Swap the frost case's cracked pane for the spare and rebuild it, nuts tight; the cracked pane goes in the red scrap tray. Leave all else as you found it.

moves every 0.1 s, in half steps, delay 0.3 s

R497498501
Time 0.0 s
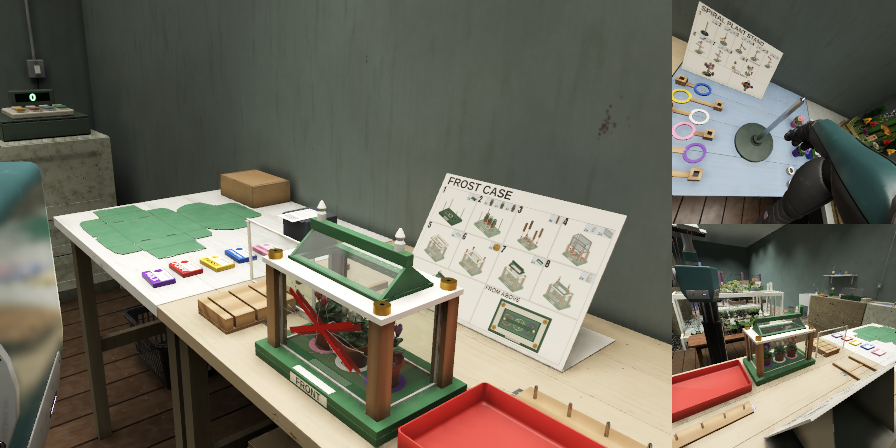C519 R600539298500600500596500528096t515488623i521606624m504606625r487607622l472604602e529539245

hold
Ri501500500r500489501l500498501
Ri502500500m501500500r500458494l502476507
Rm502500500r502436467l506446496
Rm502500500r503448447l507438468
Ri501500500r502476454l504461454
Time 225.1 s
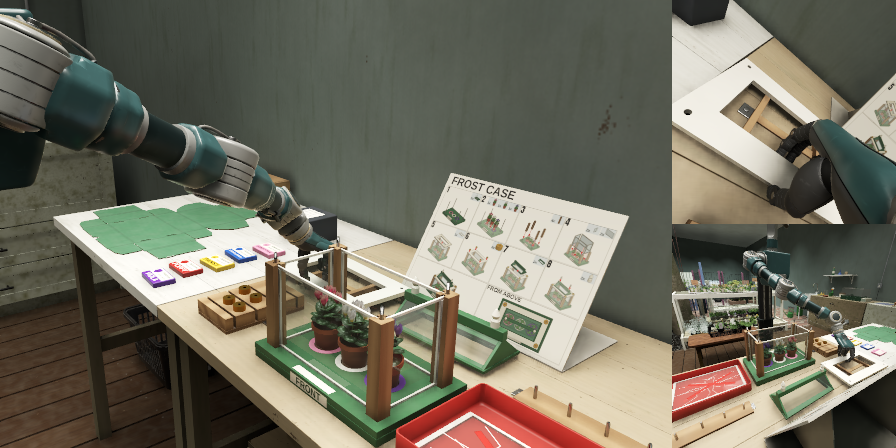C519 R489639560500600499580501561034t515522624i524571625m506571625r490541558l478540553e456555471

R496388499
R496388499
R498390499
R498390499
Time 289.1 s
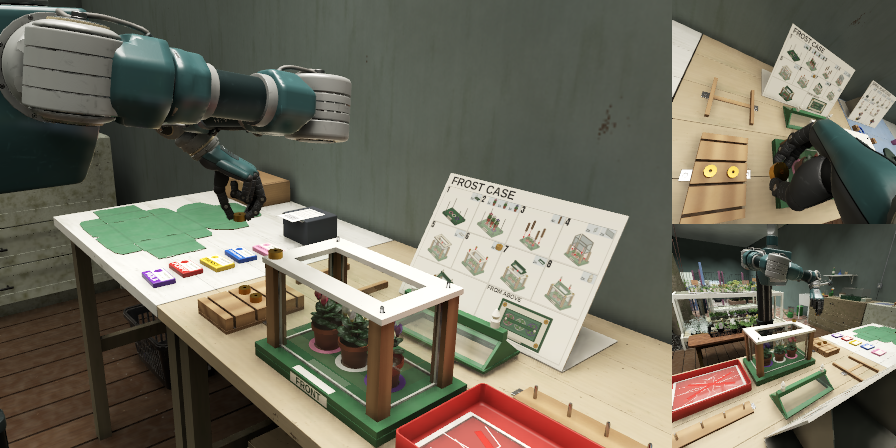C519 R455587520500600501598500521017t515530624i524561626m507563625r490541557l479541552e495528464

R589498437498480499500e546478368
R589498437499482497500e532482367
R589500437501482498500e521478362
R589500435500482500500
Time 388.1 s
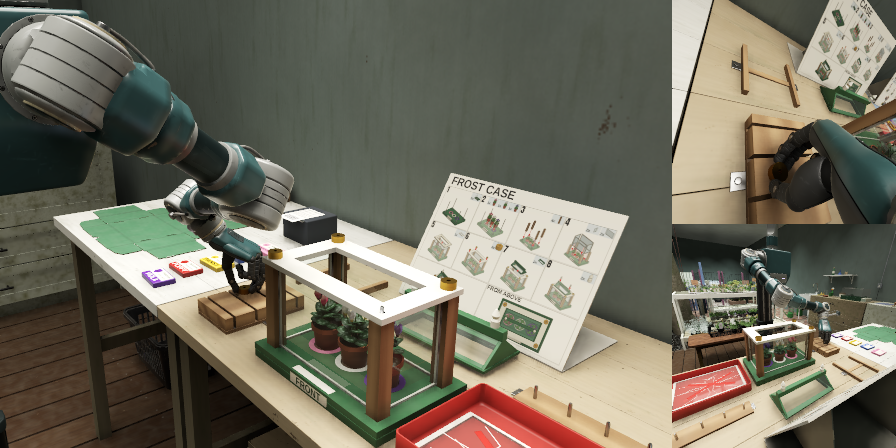C519 R451634540500600500599500512018t515529624i523563626m506562625r490540565l479539559e469563469

R498494499r500500497l500500498
R498470499l500500498
R498438499r500501497l500501498
R497412497
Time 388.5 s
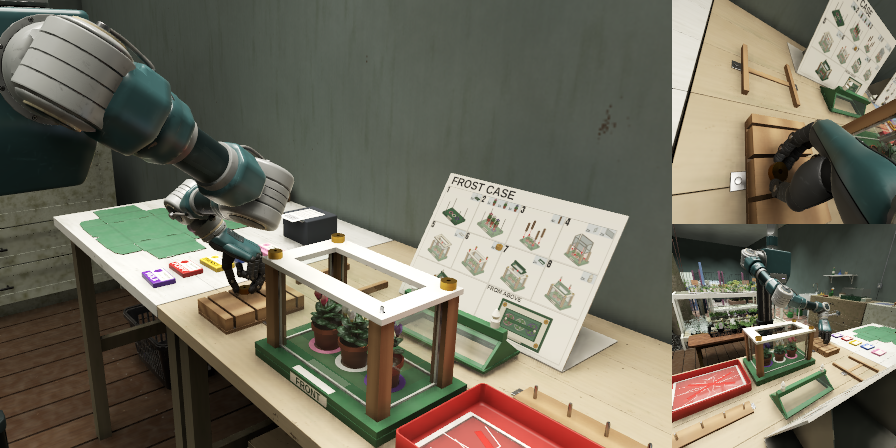C519 R451634540500600500599500512018t515529624i524563626m506562625r490540561l479539556e469563469

R499398497t502513496i499492497l500501498e528464505
R498394499t502515496m500494498r499501498e528450511
R498394499t502516495i498490497l500501498e530432516
R503394492500498500500t503517494m499493497r500501499e536424512
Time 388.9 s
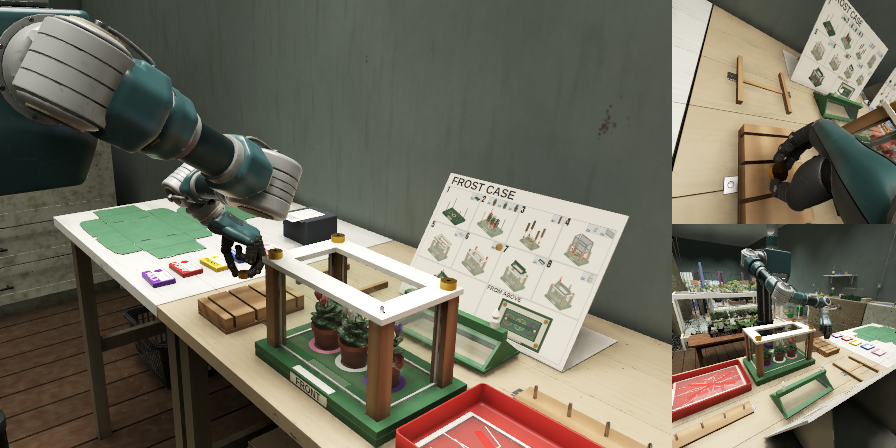C519 R451622540500600500599500512018t514530624i524563626m506562625r490541558l479540553e473558470

R508398482499496502500t503517495r500502499l500501499e541420503
R523418457500492500500e559414482
R539442433500486500500e576410456
R551470416500484500500e578424436
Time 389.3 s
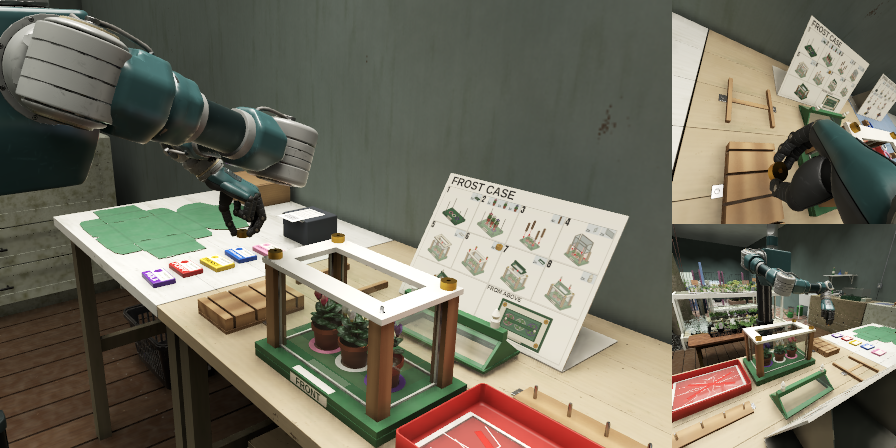C519 R451599540500600501599500513017t515530624i524563626m506562625r490541556l478541551e480545473

R556490409498484499500
R556500407497482501500
R555502411497482501500
R555500411500482500500
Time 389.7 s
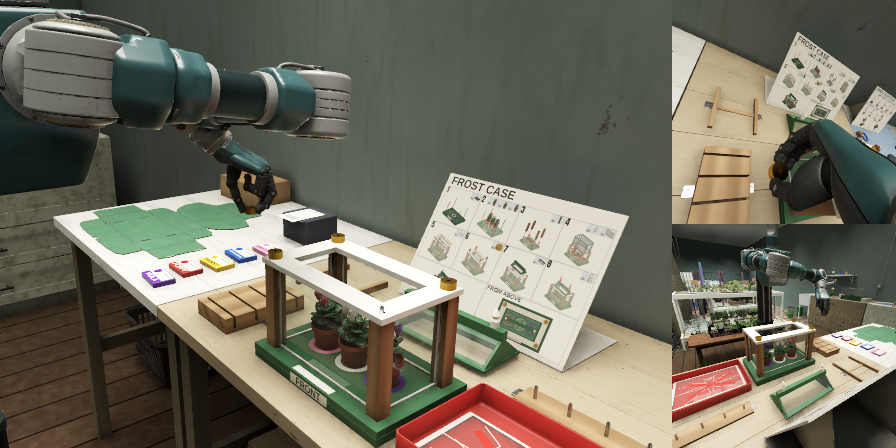C519 R459586527500600501598500522017t515530624i524563626m505561625r490543556l478542551e495527465

R553500410500482500500
R553500410498482499500
R553500412498482499500
R554500413498484499500
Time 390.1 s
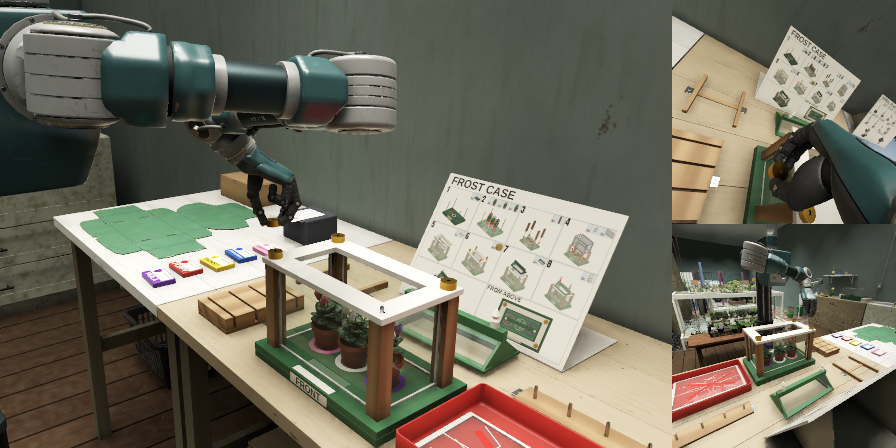C519 R472586507499600501594500535017t515530624i524563626m505561625r490543556l478542551e508522442

R555500411499484497500
R553500410501482498500t501516495
R553500410500482500500
R553500410498482499500
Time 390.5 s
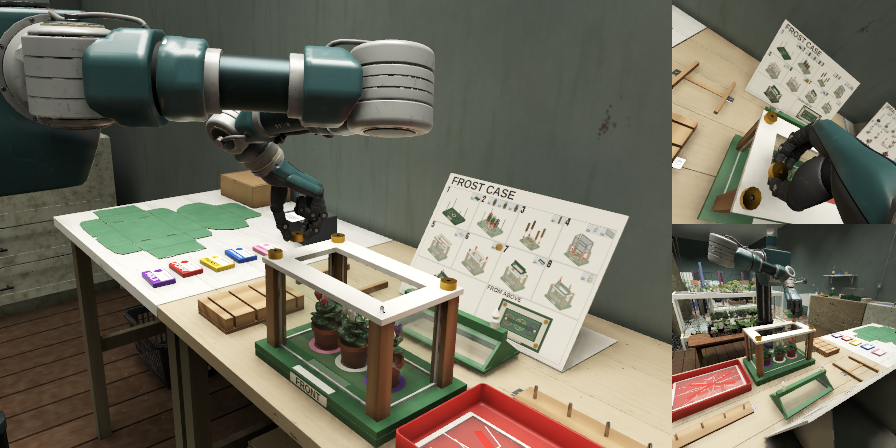C519 R485586487499600500588501547017t515530624i524563626m505561625r490543556l478542551e514518413

R555500411498482499500
R555500411500484500500
R554500408500484500500
R554498408500482500500
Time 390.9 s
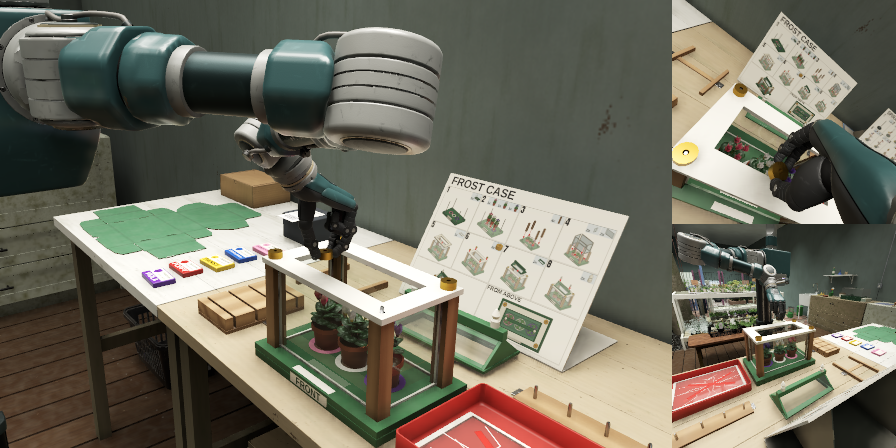C519 R497586467500600500581500559017t515530624i523563626m505561625r490543556l478542551e508516378

R553500412500482500500
R543508428498486499500
R532514448499490497500
R517510474
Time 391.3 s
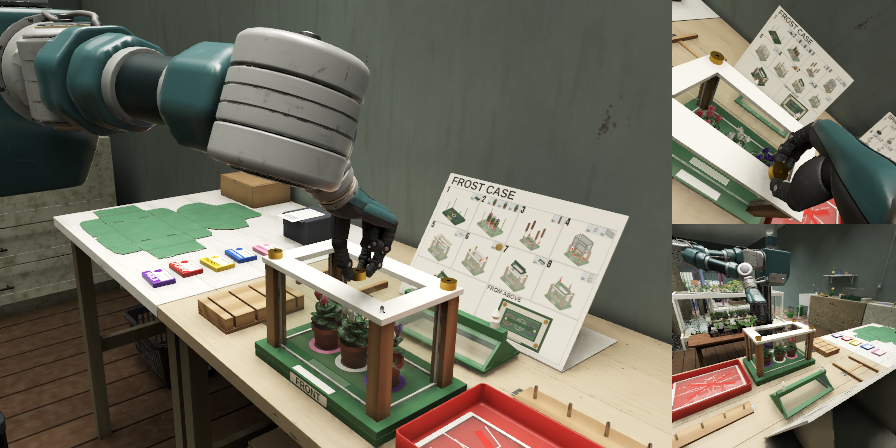C519 R509586448499600500573500569017t514530624i523563626m505561625r490543556l478542551e488517350

R503502492500498500500t501511497i499491497m501497499
hold
hold
Ri499492498
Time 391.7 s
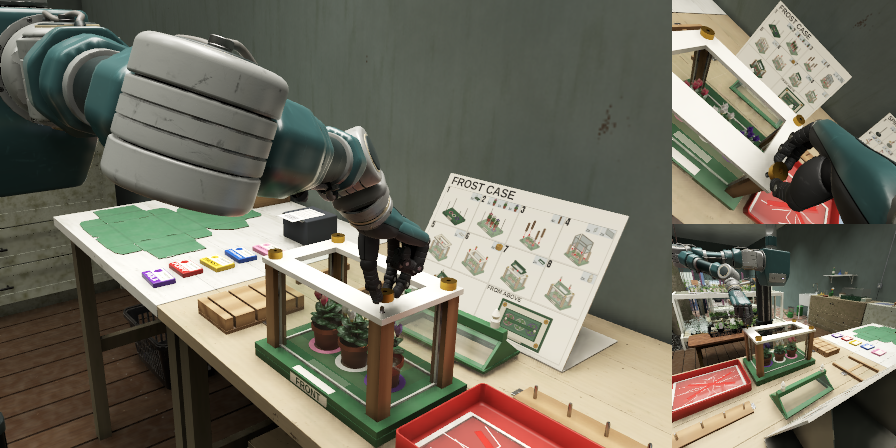C519 R517588436500600500567500574017t514530624i523563626m505561625r490543556l478542551e477518341

hold
hold
hold
R495500503
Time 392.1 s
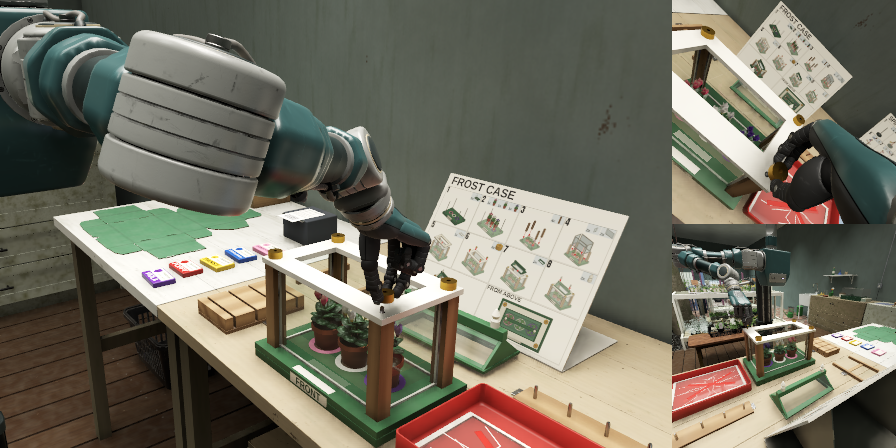C519 R517588436500600500567500574018t514530624i524562625m507562625r490543556l478542551e477518341

R494500504t503512497m499496498
hold
hold
hold
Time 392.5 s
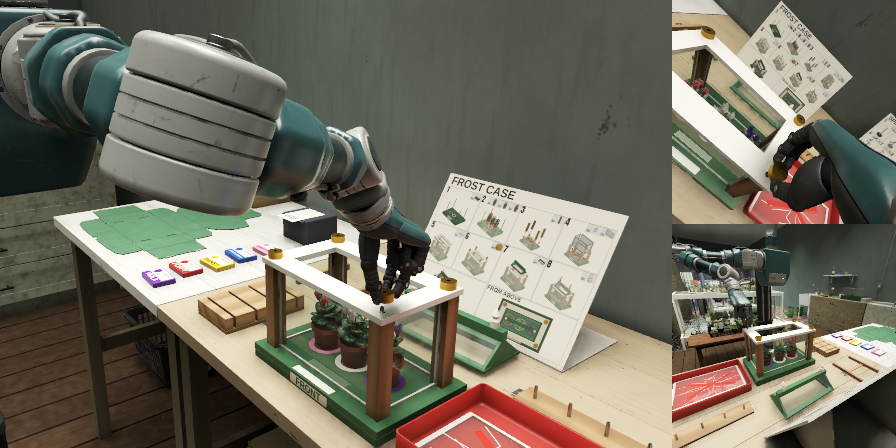C519 R517588436500600500567500574018t514530624i524562626m507562625r490543556l478542551e477518341

R493504502
R493508502
R495508503
R497506501
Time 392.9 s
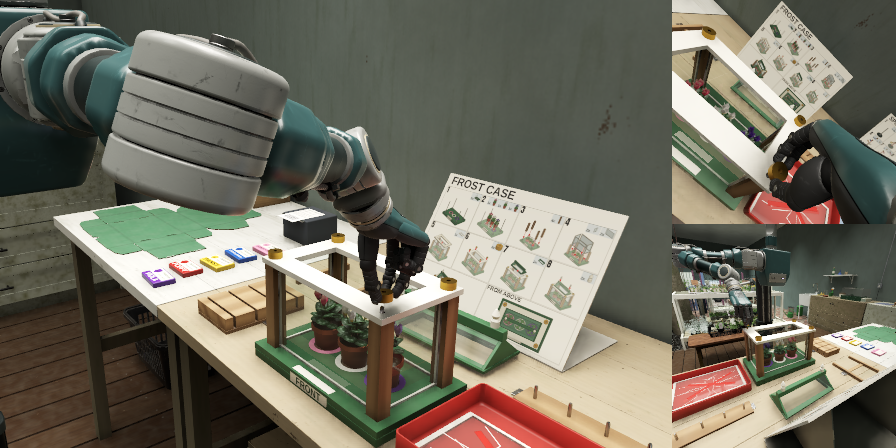C519 R517589436500600500567500574018t515530624i524563626m506562624r490543556l478542551e477518341

R497506501
R496506501
R496506501
R496506501
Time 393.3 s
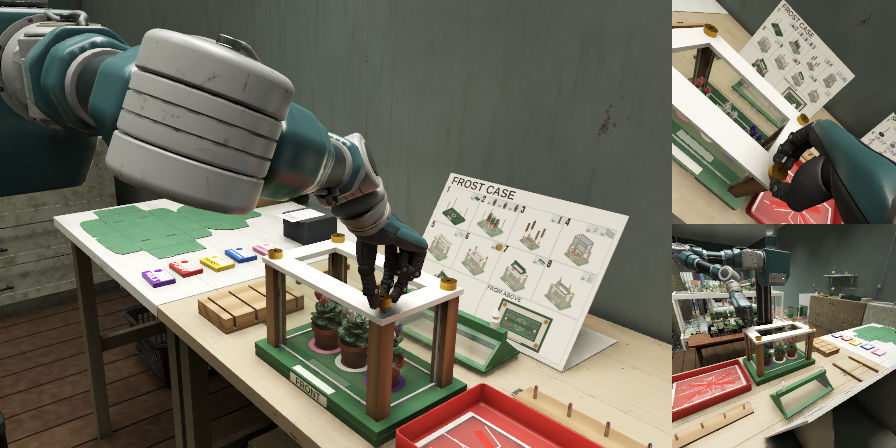C519 R516591436500600500567500574018t515530624i524563626m506562624r490543556l478542551e478518342

hold
Rt503512497i498491497m500497499
hold
hold
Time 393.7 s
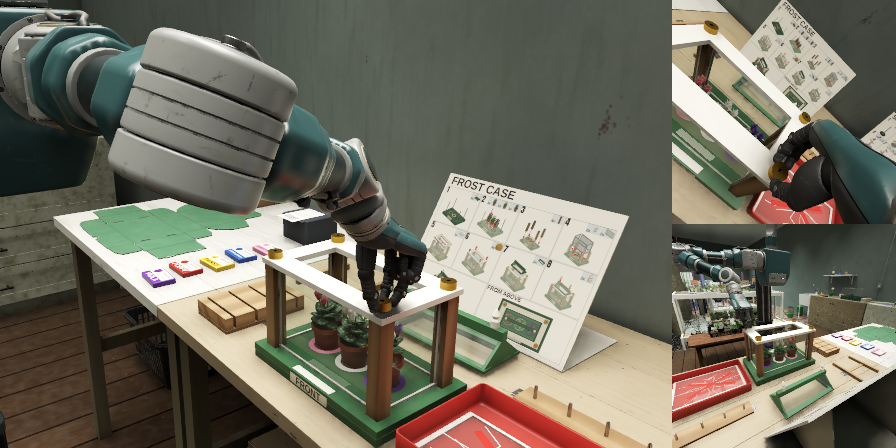C519 R516592436500600500567500574018t515530624i524563626m506562624r490543556l478542551e478518342

R496500501500530500500
R496500501500564500500t502510497i499492497
R495498503500578500500m500497499
R495498503500588500500t503511497i498491497m500496499
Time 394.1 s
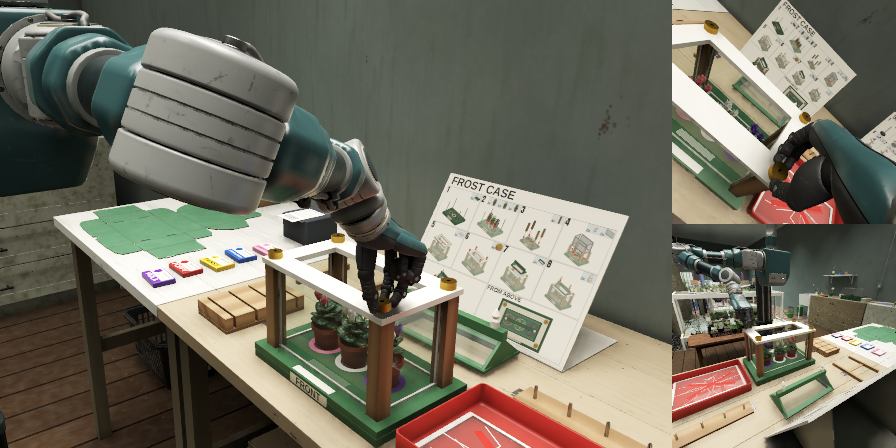C519 R516592436499600500569500572018t515530624i524563626m506562625r490543556l478542551e479518342

R495498503500600500500t504513497i498490497
R495498503501608498500t504512497e589490599
R494498504501612498500
R494498504500616500500e569494609
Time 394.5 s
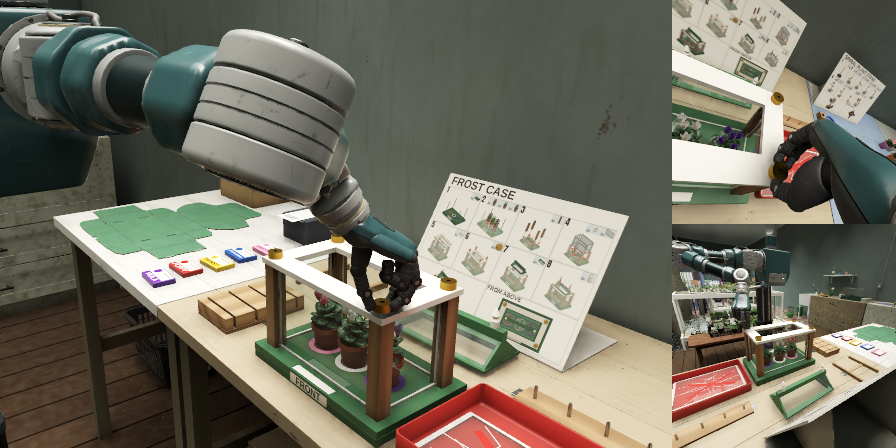C519 R516592436499600501598501520018t514530624i524563625m506562625r490543556l478542551e488518350

R492498504499616502500
R492498504499616502500
R492498504499616502500e525496563
R492498504499614502500e519482551
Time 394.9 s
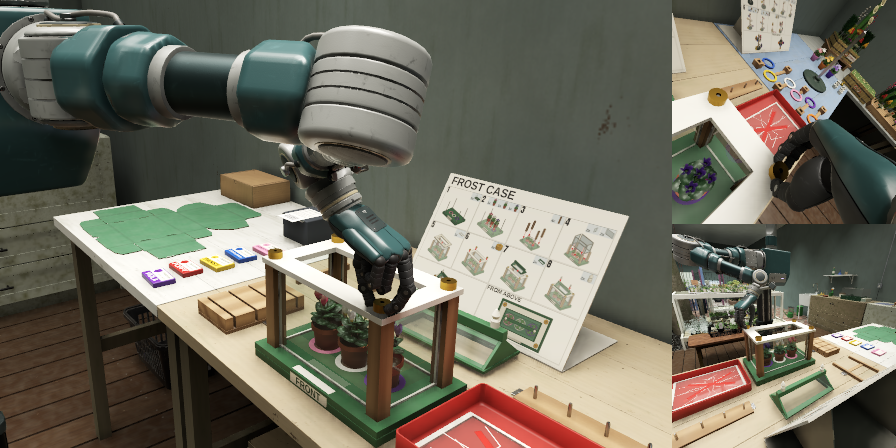C519 R516593436500600501580501440018t514530624i524563626m506563625r490543556l478542551e505517372

R494498504500614500500e512484534
R494498504502616501500
R494498504502616501500e500504494
R494498504501616503500
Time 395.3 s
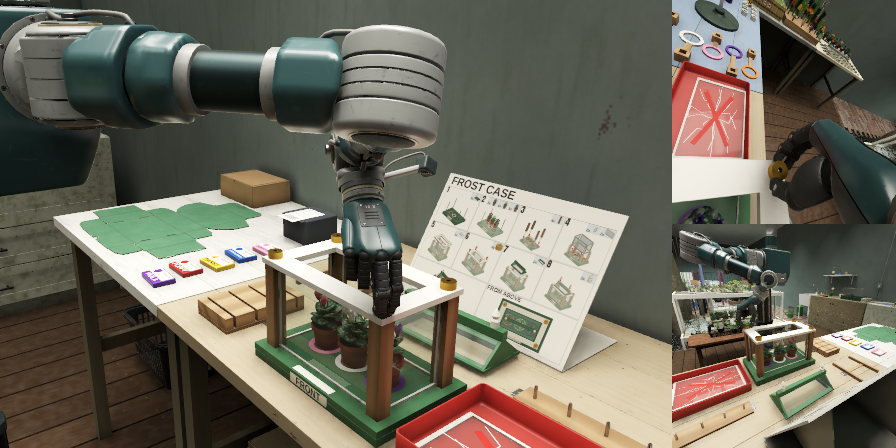C519 R516593436501600500507500400017t515531624i524564626m506563625r490543556l478542551e511516386

R496498505502616501500
R495498503504616501500
R495498503504616501500t500511497
R495498503502614501500
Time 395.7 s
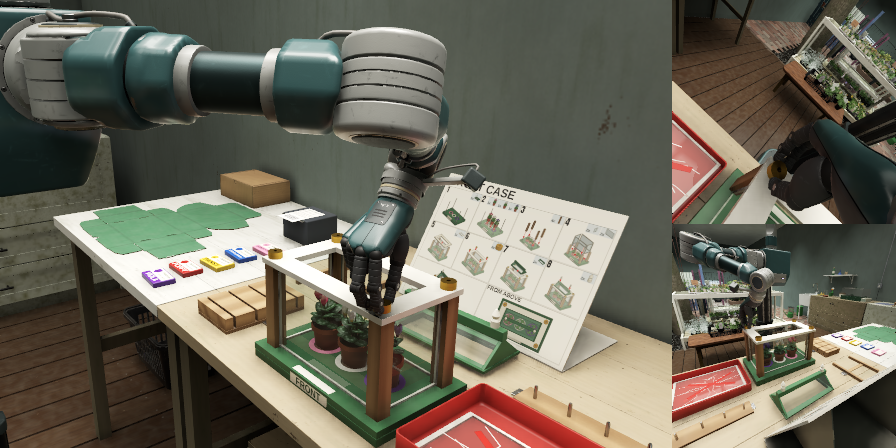C519 R516593437501600499428500430017t517530624i524564626m506561625r490543556l478542551e511516387

R497498501503614499500
R497498501503614499500i498491497m500499500
R496498501502612501500t501511498i498493498
R496498501502576501500t501505499i499497499
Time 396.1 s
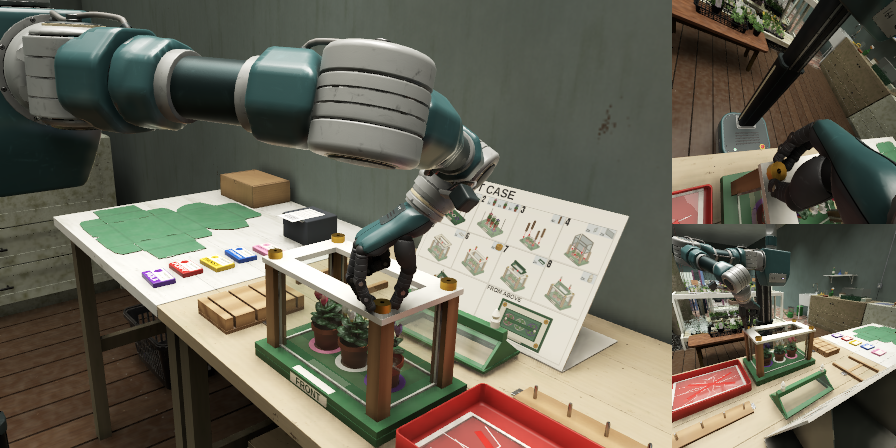C519 R516593437500600499400500509017t516529625i524562625m506560625r490543556l478542551e506518374

R495498503503524499500t501500500i500501500m500500499
R497498503501464498500t502499500i501502500m500501500
R497498503500414500500t502499500i501503500m500502500e542500558
R497498503500390500500t501499499i500503500m500503500
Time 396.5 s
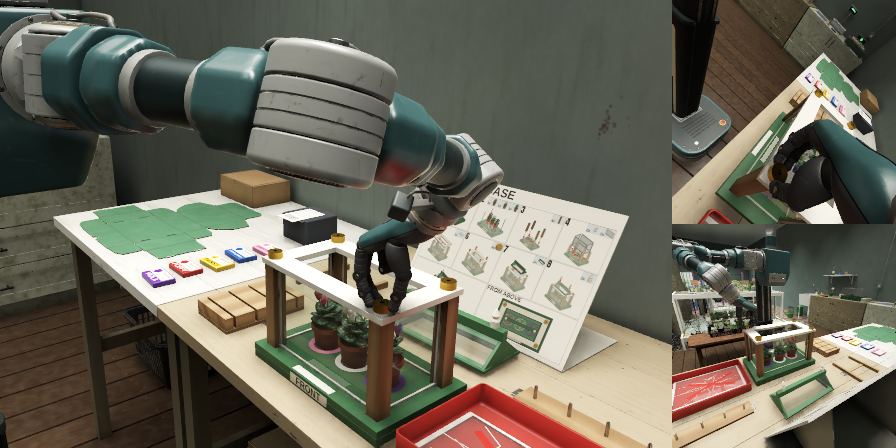C519 R516592437500600499427500568019t514528625i523562625m506561625r490543556l478542551e496518359

R497496501500384500500t500497499i500504500m500505500
R496498499498384499500t499496499i500505500m500507500r500498504l500498504e538498576
R494498498498384499500t499498500i500504500r500499504l500499503
R496498499498382499500r500498507l501498506
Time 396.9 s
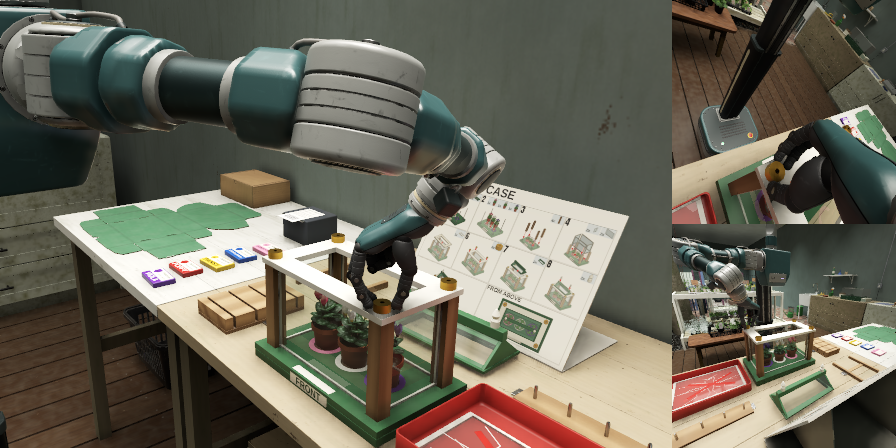C519 R516592437500600500401500513024t516525625i524565625m506563625r490543556l478542551e503518369

R496498499498382499500r500500504
R498498499498384499500t500501500r500500504l500500503e513488538
R498498499498386499500r500500502l500500502
R498498499498386499500m500501500r500500502l500500502
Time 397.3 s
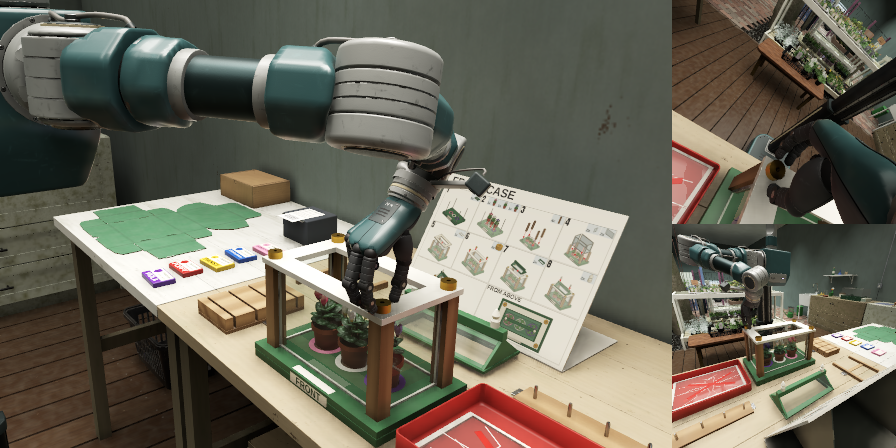C519 R516592437500600501426501433032t515523624i524569625m506569625r490541561l478540555e509518383

R496498501498386499500l501499502
R497498501499386497500r500499501e492488478
R498500499499388497500r500499501
R498498499498388499500r500499501
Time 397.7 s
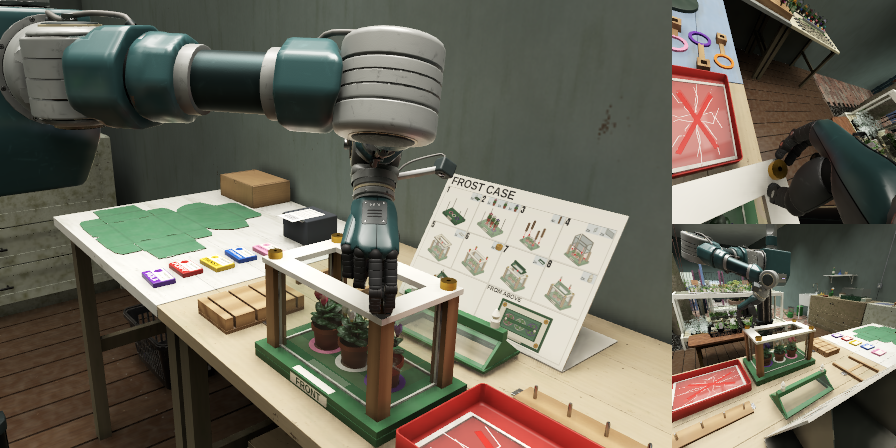C519 R516592437500600501504501400031t515523624i524569625m506570625r490541564l478539558e511516387

R498498499498388499500
R497498501501386498500
R496500501500386500500
R496500499498388499500
